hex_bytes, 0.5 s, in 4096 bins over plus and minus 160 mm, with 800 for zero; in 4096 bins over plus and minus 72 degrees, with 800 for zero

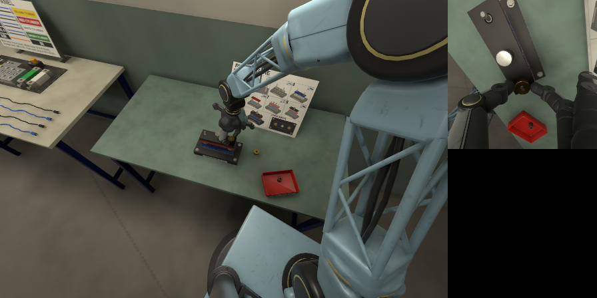R 34 676 462, 0 100 0, 70 0 71, 29, tips 0 -27 176, 30 108 170, 0 25 178, -30 111 167. Camera 821, 0 86 51, 100 0 0

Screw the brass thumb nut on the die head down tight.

80A7F77FD7FC7F9241C408007EC80180087C7978008197FD80088479F
